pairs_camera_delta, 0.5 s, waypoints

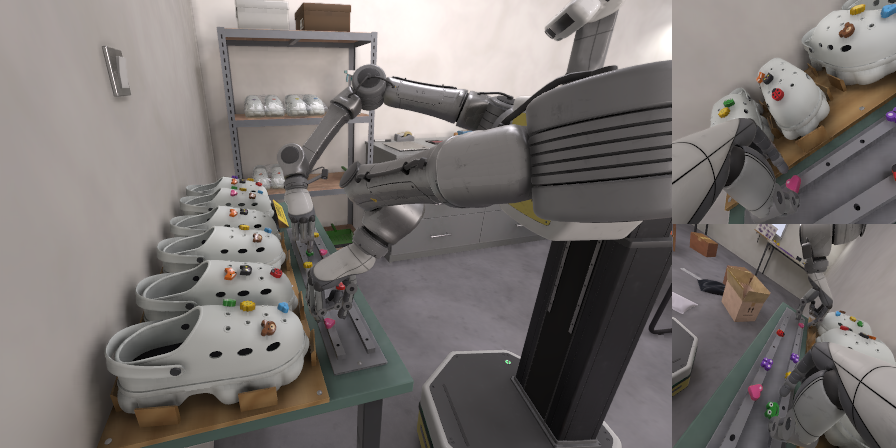R -74 53 896, 4 92 39, 17 38 -91, 17, tips 15 28 134, 17 74 136, 7 47 80, -11 44 71. L -10 167 627, -2 92 38, 96 -9 26, 15, tips 15 -29 135, 16 -73 136, 7 -47 80, -11 -43 71. Camera 430, -1 -92 -39

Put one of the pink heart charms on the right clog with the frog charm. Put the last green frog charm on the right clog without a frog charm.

R: position x=+1 y=+18 z=+7 rotation rx=-0.1 ry=+0.4 rz=+0.6 grip=-8 thumb thumb_x=+1 thumb_y=+4 thumb_z=+0 index index_x=+0 index_y=-8 index_z=+0 middle middle_x=+0 middle_y=-1 middle_z=+0 ring ring_x=+0 ring_y=+0 ring_z=+0 | L: position x=+1 y=+13 z=+6 rotation rx=+0.0 ry=-0.3 rz=-0.1 grip=-11 thumb thumb_x=+1 thumb_y=-8 thumb_z=+0 index index_x=+1 index_y=+7 index_z=+0 middle middle_x=+0 middle_y=+1 middle_z=+0 ring ring_x=+0 ring_y=+0 ring_z=+0
